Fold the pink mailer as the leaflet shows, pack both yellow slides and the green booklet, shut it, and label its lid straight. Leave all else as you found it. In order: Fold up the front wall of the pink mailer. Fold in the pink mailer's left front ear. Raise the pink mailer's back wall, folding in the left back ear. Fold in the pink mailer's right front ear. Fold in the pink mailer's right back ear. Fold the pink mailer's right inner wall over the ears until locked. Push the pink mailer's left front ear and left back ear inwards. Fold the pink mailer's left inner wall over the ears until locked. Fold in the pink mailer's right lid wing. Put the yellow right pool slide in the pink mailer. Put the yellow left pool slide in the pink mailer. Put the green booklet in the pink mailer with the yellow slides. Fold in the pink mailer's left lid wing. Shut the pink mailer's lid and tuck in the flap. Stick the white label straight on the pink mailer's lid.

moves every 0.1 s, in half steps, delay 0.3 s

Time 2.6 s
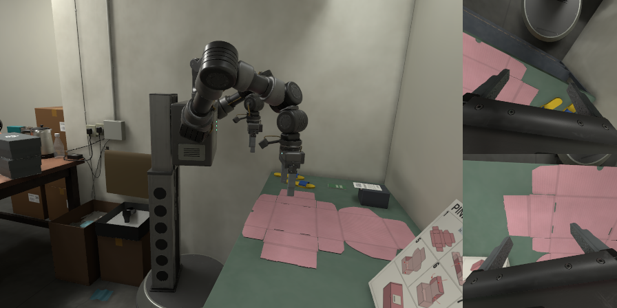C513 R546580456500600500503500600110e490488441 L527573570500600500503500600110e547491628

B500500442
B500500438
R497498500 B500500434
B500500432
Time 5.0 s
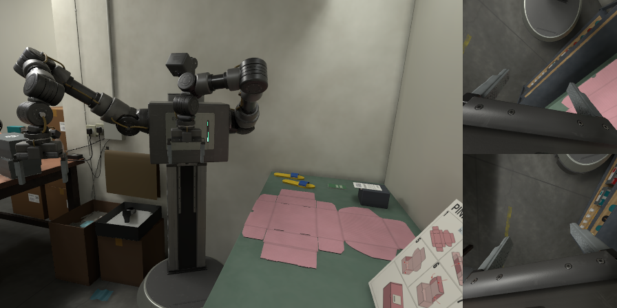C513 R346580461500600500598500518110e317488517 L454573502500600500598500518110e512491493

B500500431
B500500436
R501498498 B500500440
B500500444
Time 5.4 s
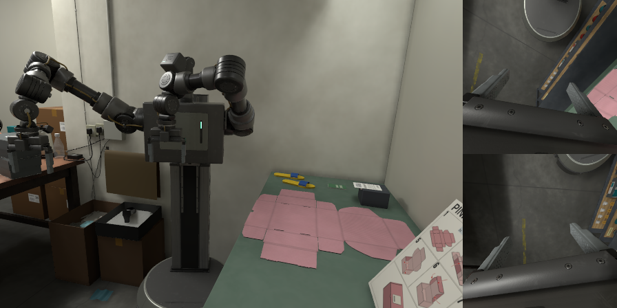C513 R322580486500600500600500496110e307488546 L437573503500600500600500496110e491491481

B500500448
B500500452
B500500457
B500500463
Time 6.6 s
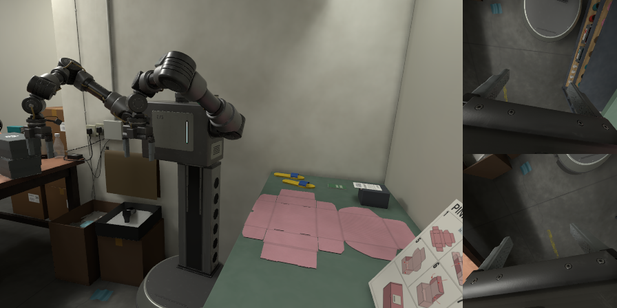C513 R297580536500600500592500461110e303488595 L410573512500600500592500461110e456491473

L501500496 B531500500
B544500501
B554500500
B560500500
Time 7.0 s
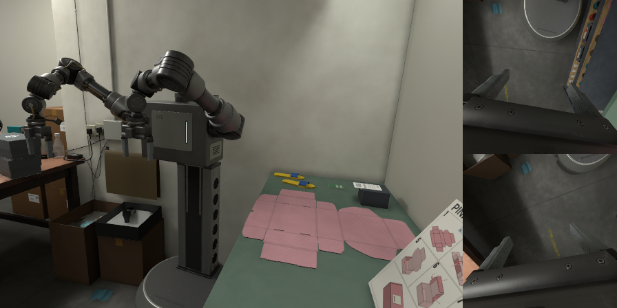C513 R296579533500600500592500461110e301488589 L409572509500600500592500461110e453491467

B562500500
B561500500
B555500500
B546500500
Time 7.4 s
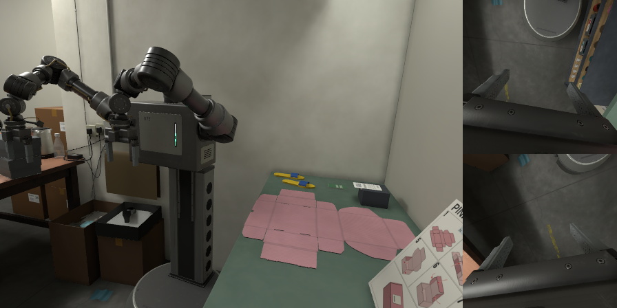C513 R287580514500600500592500461110e294488572 L400573490500600500592500461110e447491450

B535500500
B522500500
hold
B501500504
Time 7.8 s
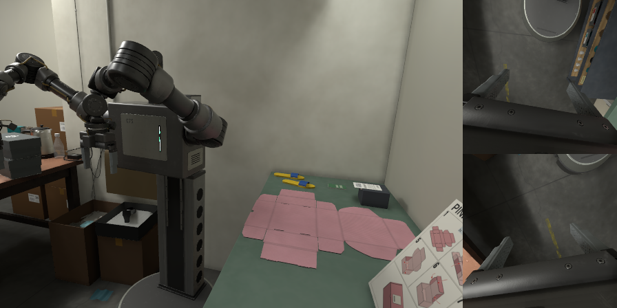C513 R278580492500600500592500461110e285488550 L391573467500600501592500461110e437491429

B499500511
R502498501 B500500518
B500500525
R501500496 B500500532
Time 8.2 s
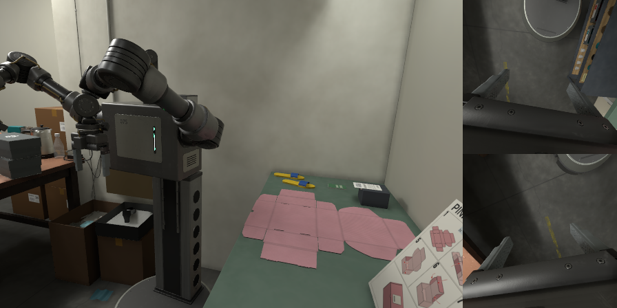C513 R276580487500600500592500461110e282488543 L389573463500600500592500461110e436491423

B500500538
R503498500 B500500544
L503500500 B500500549
B500500554
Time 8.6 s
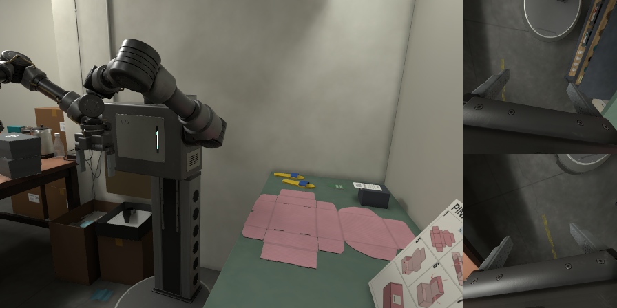C513 R279580476500600500595500468110e282488535 L394573460500600500595500468110e443491424

B500500560
B500500564
R503498500 B500500569
B500500573
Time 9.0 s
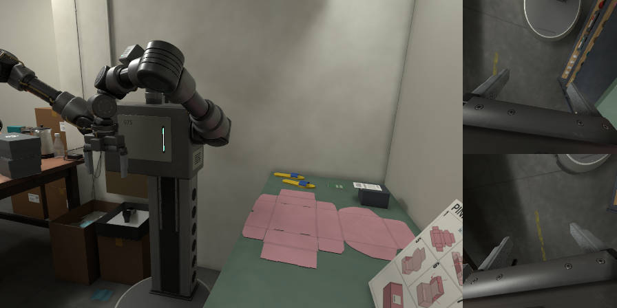C513 R291580452500600500599500484110e284488507 L406573456500600500599500484110e463491429

B500500578
B500500580
B500500583
B500500584
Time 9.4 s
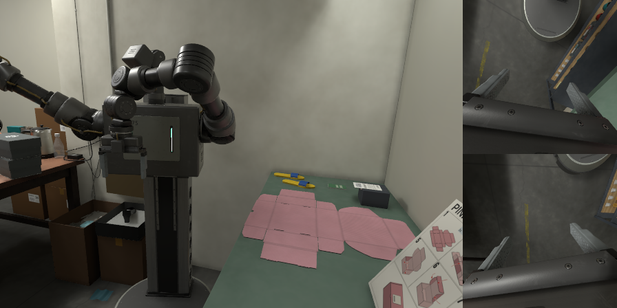C513 R310580426500600500600500504110e293487477 L423573453500600500600500504110e484491439

B500500585
B500500587
L502500501 B500500587
B500500585
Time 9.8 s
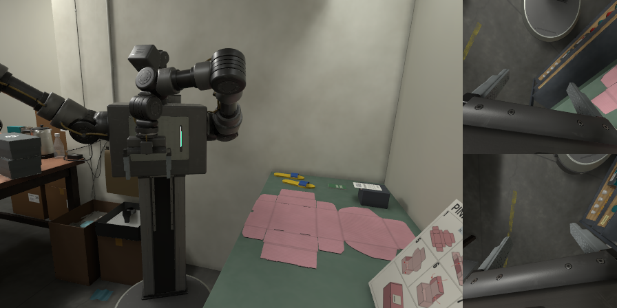C513 R340580400500600500596500529110e310487445 L442573454500600500596500529110e505491455

B500500586
B500500585
B500500582
B500500579
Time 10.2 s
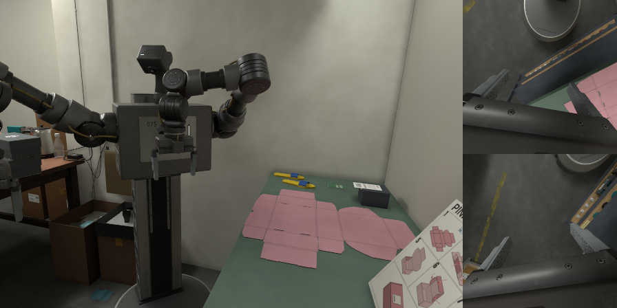C513 R371580384500600500587500549110e329487424 L459573459500600500587500549110e519491472

B500500577
B500500575
B500500571
B500500566
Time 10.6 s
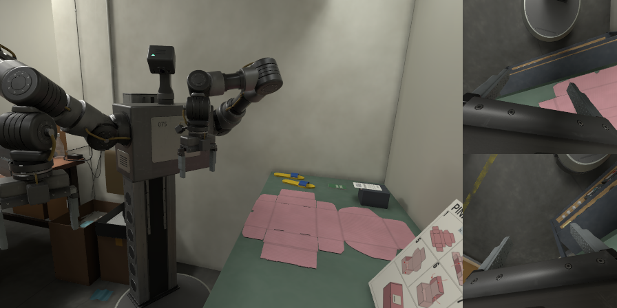C513 R414580374500600500570500571110e366487400 L478573470500600500570500571110e532491502

B500500561
B500500555
R497500500 B500500551
B500500545
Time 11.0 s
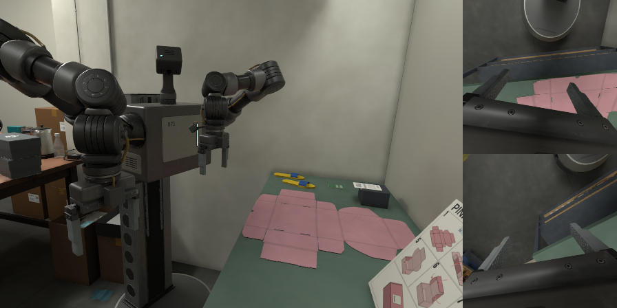C513 R447580375500600500554500584110e393487390 L489573482500600500554500584110e536491523

B500500539
L498500499 B500500532
R498500499 B500500526
B500500519
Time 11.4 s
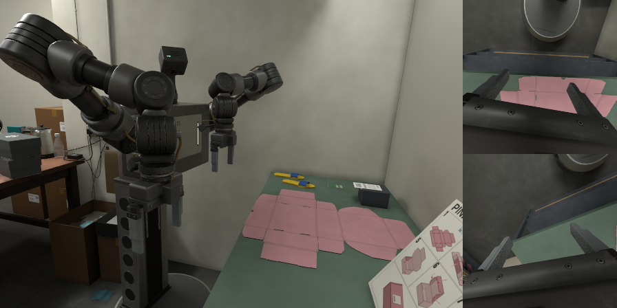C513 R469580379500600500541500591110e413487387 L496573492500600500541500591110e537491538

B500500513
R496500499 L498498499
hold
hold
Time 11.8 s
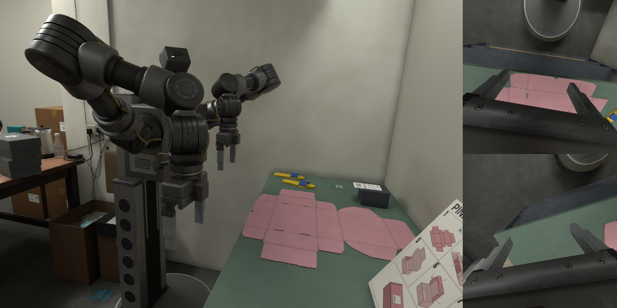C513 R480580382500600500535500594110e422488386 L498573496500600500535500594110e536491545

R500498500
hold
hold
hold
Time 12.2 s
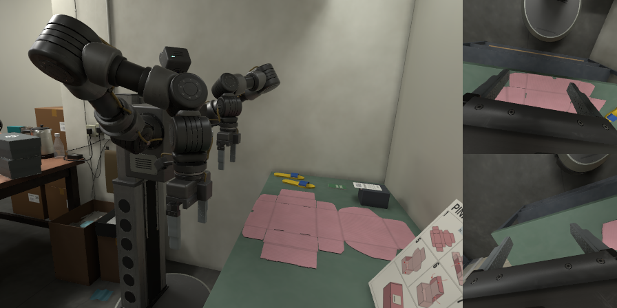C513 R480580382500600500534500594110e422488386 L498573496500600500534500594110e536491545

hold
hold
R498500499
R494500498501500498500
R488500496
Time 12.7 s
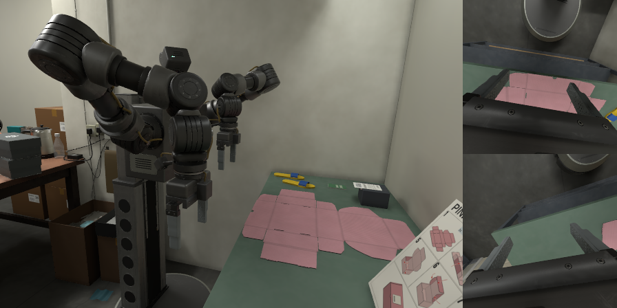C513 R480580382500600500534500594110e422488386 L498573496500600500534500594110e536491545

R480500493502500497500
R477500490504500495500e465508496
R472502491505500494500e458510496
R469504491505498494500e454514495
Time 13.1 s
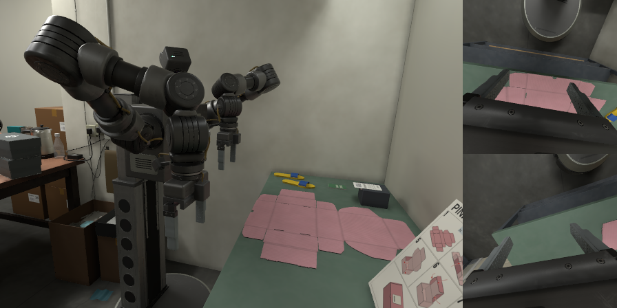C513 R478580382501600501534499594110e419489385 L498573497500600500534500594110e536491545

R466510495508498493500e446524492
R465514496509498492500e444532491
R466518502510496490500e440538490
R468522506511494488500e440544490
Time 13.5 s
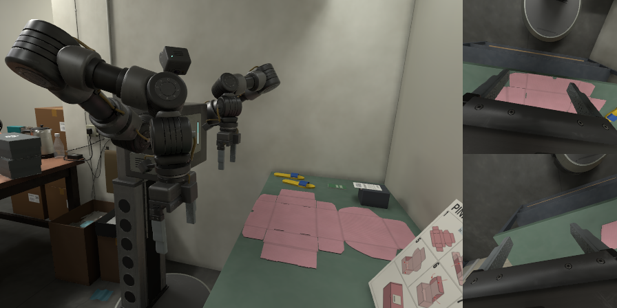C513 R472581380506600505533494594110e409492384 L498573497500600500534500594110e536491545

R472528514512490487500e446552489
R479532522514488488500e448560486
R485536529515484486500e454568485
R494540538516482485500e459576484
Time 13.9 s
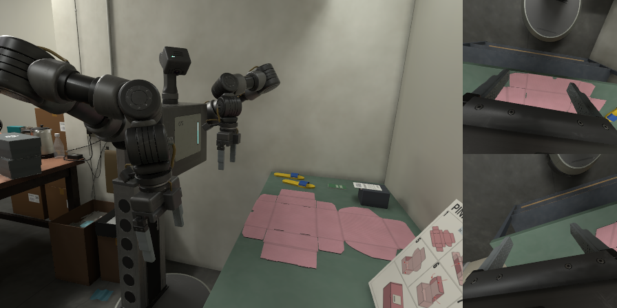C513 R466585381513598513529484594110e397500382 L498573497500600500534500594110e536491545

R502540547516478482500e466580485
R513540555517474480500e478582483
R520538563517470480500e493584482
R531534569516466479500e504584481
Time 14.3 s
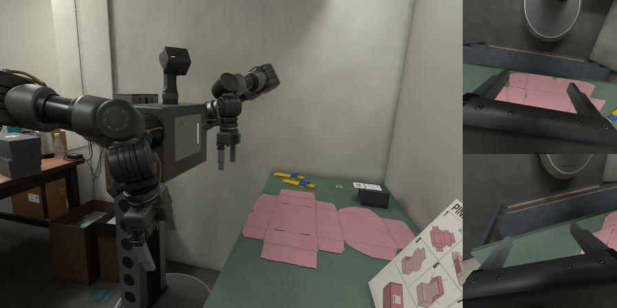C513 R465593388521595525515472595110e389514379 L498573496500600500534500594110e536491545

R537528573513462480500e520580480
R542522580511458478500e534574481
R544516581508458479500e544566481
R544510584507456478500e552562481
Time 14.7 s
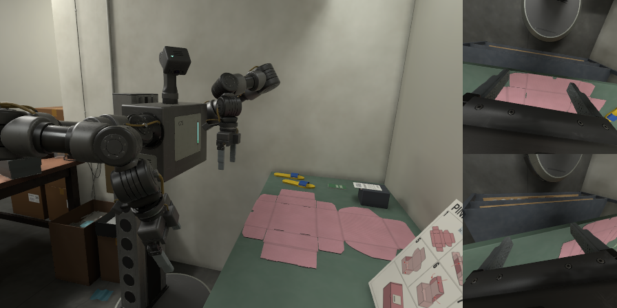C513 R470599401527588540489462592110e390530376 L498573496500600500534500594110e536491545

R544504584504454478500e562550484 Le502500501
R541498579503452480500e568536486
R541492579500448477500e578526486
R537490573496448479500e584514488
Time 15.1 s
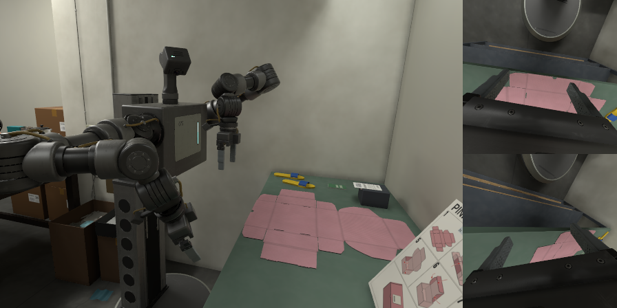C513 R478602414526583550462461584110e397540373 L498573496500600500534500594110e536491545

R529490565494454481500e573502493
R524488558493456482500e571492496
R519486552492458484500e570486497
R515486544488458486500e572480501
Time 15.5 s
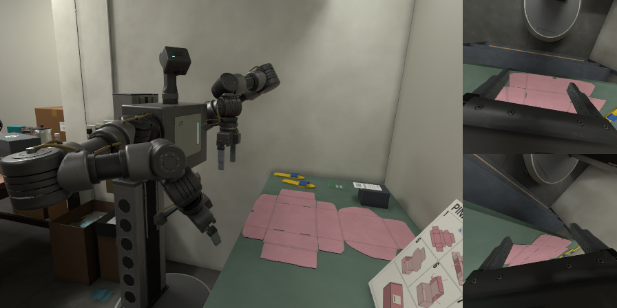C513 R486600430518580557429471564110e414546370 L499573496500600500534500594110e536491545

R512488534487462488500e564472501
R509490527488466489500e554466505
R506490522489470492500e548466503
R502490517489472492500e541466506
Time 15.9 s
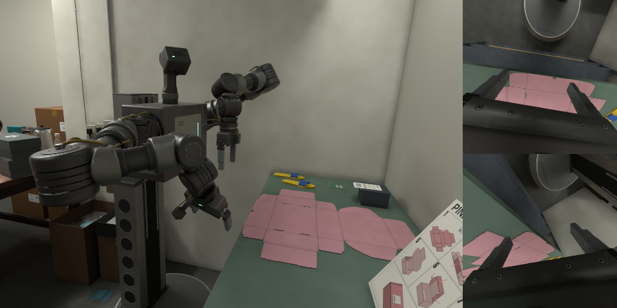C513 R489598439510583555411483543110e428542370 L498573496500600500534500594110e536491545

R500490513490476493500e534474508
R501492508490480493500e527472508
R502494507491484496500e526480505
R502496504492488497500
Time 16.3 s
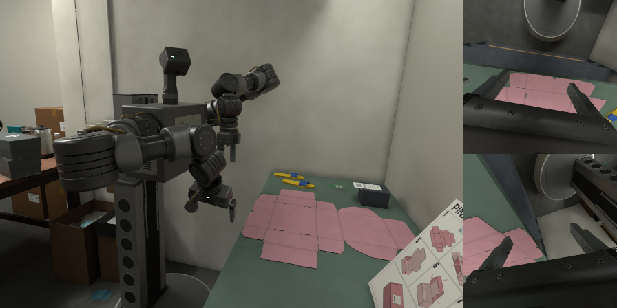C513 R490596442505586550404490526110e436536371 L498573497500600500534500594110e536491545

R500496503496492499500e513488502
R499498502498496499500
hold
hold
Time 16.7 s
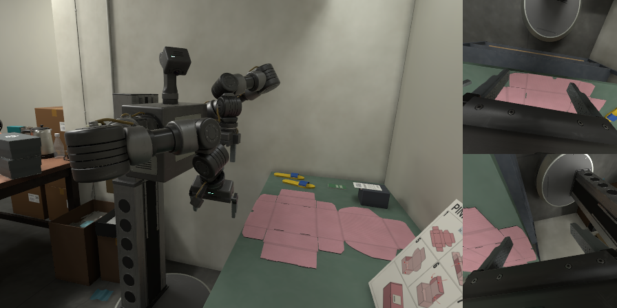C513 R490595443503589546402494518110e440533372 L498573497500600500534500594110e536491545

hold
R513504512497500498460 L524510508500470500460e501486518
R526508525495502496460 L548522513500440500460e503476535
R535512534492502497460 L563528520500420500460e514490541
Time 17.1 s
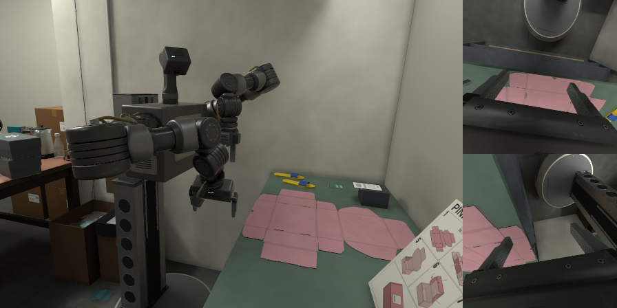C513 R490595443503589546402494517110e440532372 L498573496500600500534500594110e536491545

R536512535491504496460 L566528522500418500500e526514535
R536512535492502494460 L564528521500418500460e535528534
R535510534492502494469 L564530518502420501470e534532531
R533510533494502495500 L562530517502420501500e530528530
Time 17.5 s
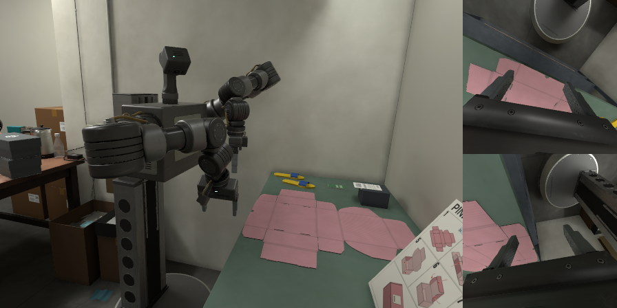C513 R496597448506591542402497519071e450531374 L509577499500600500489500599080e538490551

R533510533494504495500 L561530519502420501500e520514530
R532512537492504494500 L563532520502418501500e518512529
R528512539490504493500 L563532520502420501500
R524512541490502493500 L564534518502420501500
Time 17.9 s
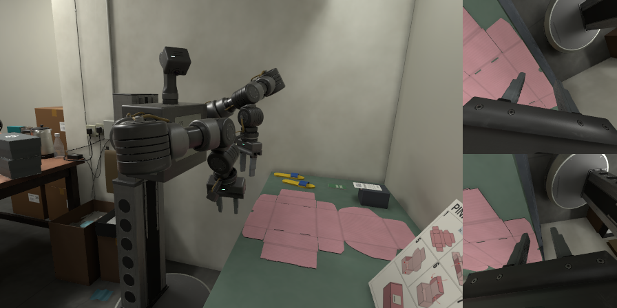C513 R503599454509592538402502521040e461531379 L521583503498600501439498579050e544495557

R524512541490502493500 L563534520504420501500
R524512541490504493500 L563534520504418501500
R523512542490504493500 L563536520504418501500
R520512543490504493500 L563538520504418501500e520536523
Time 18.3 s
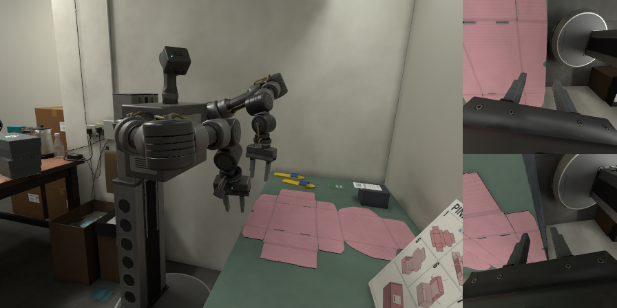C513 R507602461514594532403507522040e470530384 L532589506497600501410497543050e548498561

R517512543489504492500e563484560 L563538520506420502500e511518516
R512512544486504489500e565468569 L564536518506420502500e509518512
R509512544484506488500e568452586 L562536517506422502500e513528510
R504512548482506487500e572440607 L561540519506420502500
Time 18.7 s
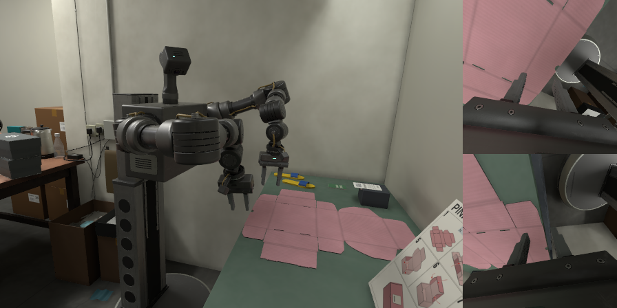C513 R512604469519595526404513524040e482530392 L544596509494600502401495489050e552506566

R501512548480508487500e573432628 L563540520509418502500
R498512549478508486500e570432653 L563542520510420503500
R497512548478508486500e558434669 L561542519510422503500
R495512546479508484500e544438684 L556544515509428502500
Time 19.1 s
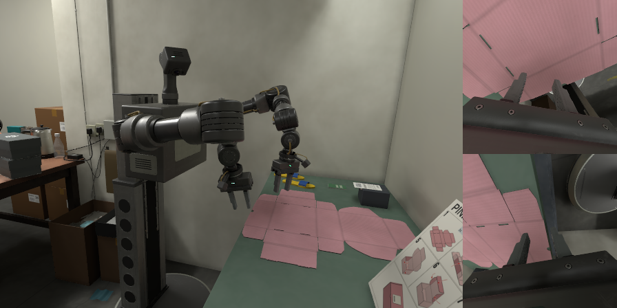C513 R514607479528595512407524526040e500518415 L558605513490600503426495433050e556514568

R495510546479508484500e526448691 L546546515509438502500
R497510548479508484500e513466688 L528554509506462499500
R496512545481506486500e501486671 L512556504
R497508530487504490500e498498609 L503538500
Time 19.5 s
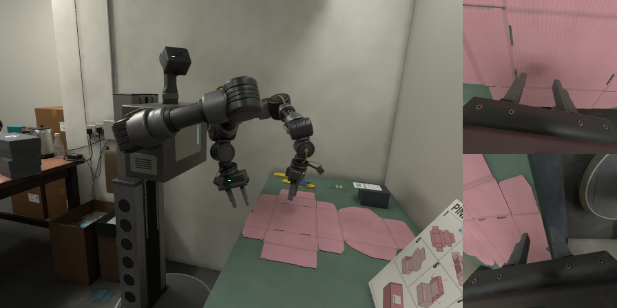C513 R513609488538593497411537526040e509507449 L569613516486599504465499406050e558522567

L500516500
L500502497
L498500496500500500500
hold
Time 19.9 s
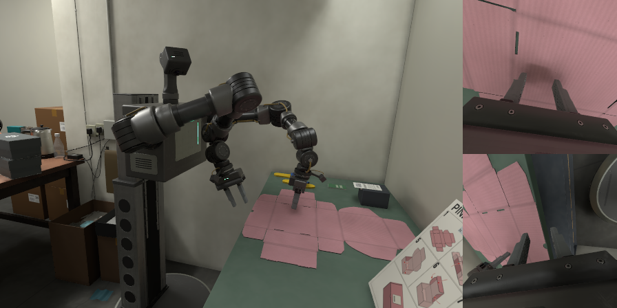C513 R513611495544589487415546525040e510505472 L571621517487599504472500404050e558528566

L502502501
R499500502 L502506501
L503510500
L503512500
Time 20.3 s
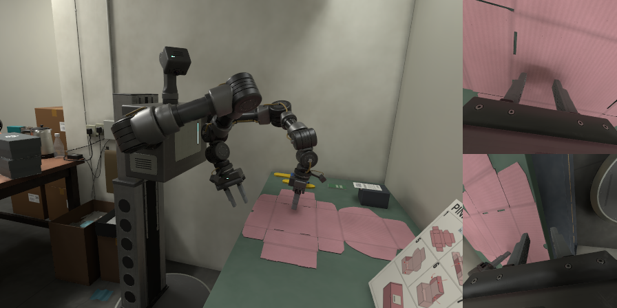C513 R513611494544589487415546525040e510505472 L571621517487599504472500404050e558528566

L503512500
L503512500
L504512498
L506512499
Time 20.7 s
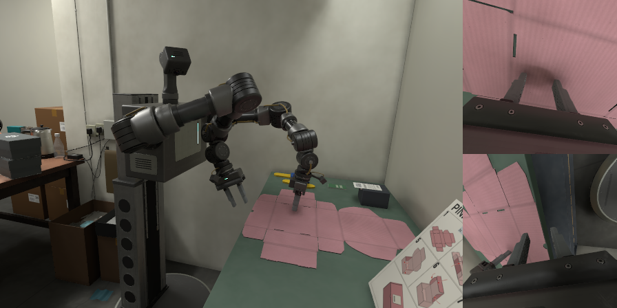C513 R513611494544589487415545525040e510505472 L571623517487599504472500404050e558529566

L504512501
L500500500
hold
hold
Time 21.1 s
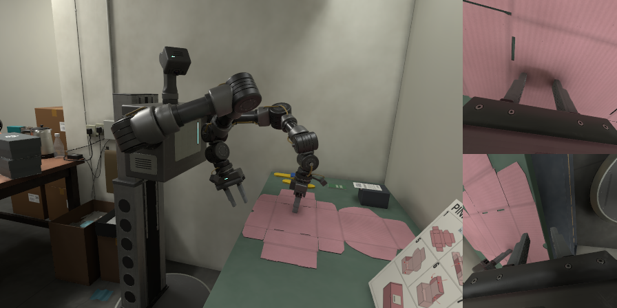C513 R513611494544589487415546525040e510505472 L572625516487599504472500404050e558531565

L499500502
hold
hold
L500504500
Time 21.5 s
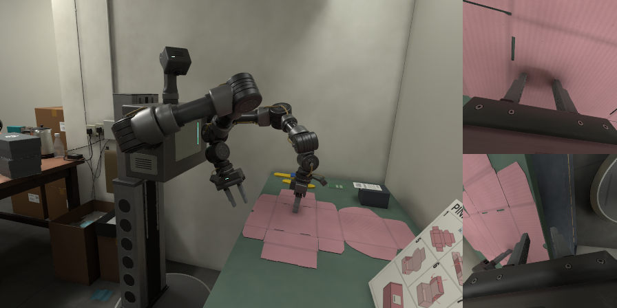C513 R513611494544589487415545525040e510505472 L572625516487599504472500404050e558531565

L500508500
hold
L498508499
L490508490
L478508479
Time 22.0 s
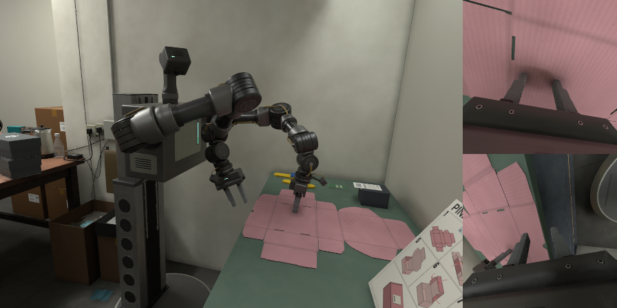C513 R513611494544589487415546525040e510505472 L572625517487599504472500404050e559531565

L469508469
L465508466
L464508468
L466508469
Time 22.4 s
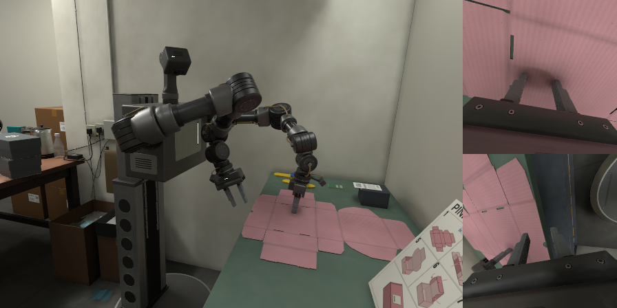C513 R513611495544589487415545525040e510505472 L570625515487599504472500404050e558531565

L467508470
L469508471
L477508480
hold
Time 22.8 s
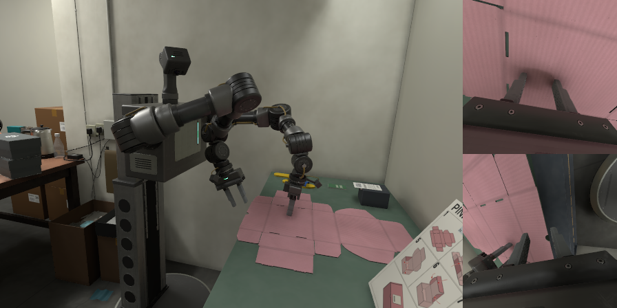C513 R513611495544589487415546525040e510505472 L563625508487599504472500404050e557532560

hold
hold
R506526499510498497500
R510552500519498494500
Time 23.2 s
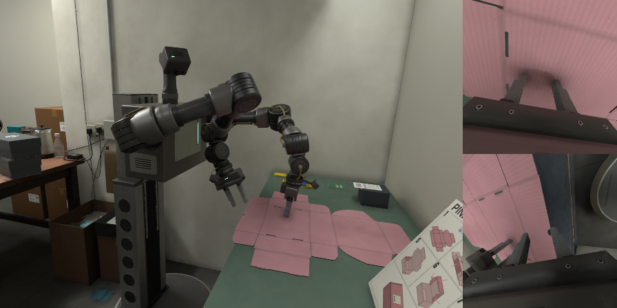C513 R513611494544589487415546525040e510505472 L561625506487599504472500404049e557532558

R511566498521498496500
R511560498516498495500
R511552498510498497500
R514544498
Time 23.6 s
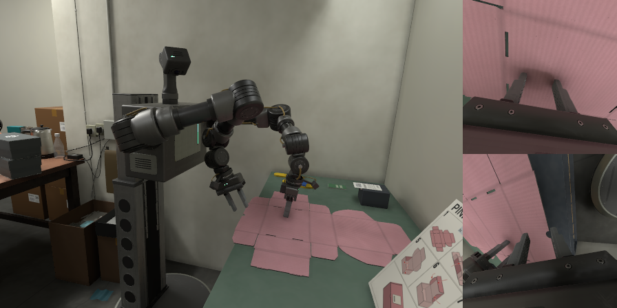C513 R514618495546589496415545528040e513515467 L561625506487599504472500404050e557532558

R522528494
R529512492
R529488492
R525470494502500501500
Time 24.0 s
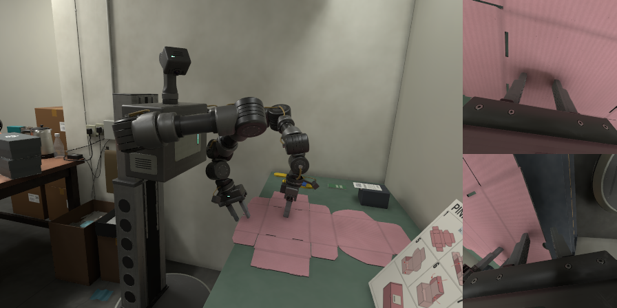C513 R516627494547588500416545530040e515524462 L561625506487599504472500404050e557532558

R521452496502500507500
R524442495503498510500
R532442494505498514500e474446428
R539448492505498516500
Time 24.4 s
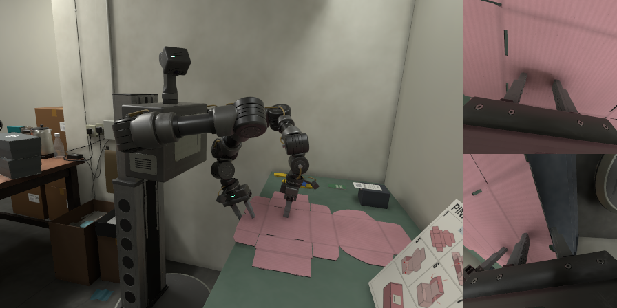C513 R521623493546589500415543530041e514521453 L561625505487599503472500404050e557532558

R548452489507498520500
R553462490508498523500
R560478487508498523500
R557494488508496523500
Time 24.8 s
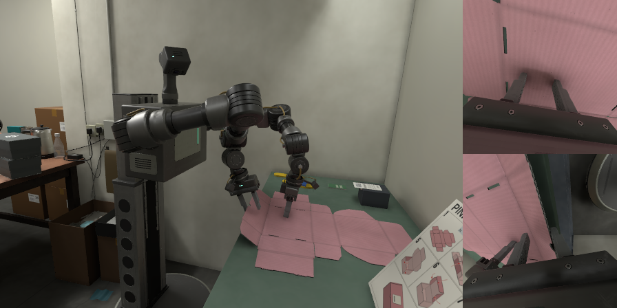C513 R526614491537593503411534529041e510514443 L561625505488599503472500404050e557532558

R539502492
R521502496502500507500
hold
hold
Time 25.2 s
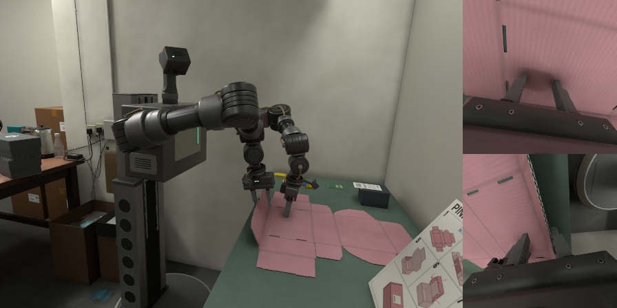C513 R536610489521597509406518528041e506514431 L560625505487599504472500404050e557532558

hold
R502500501500500500460
hold
hold
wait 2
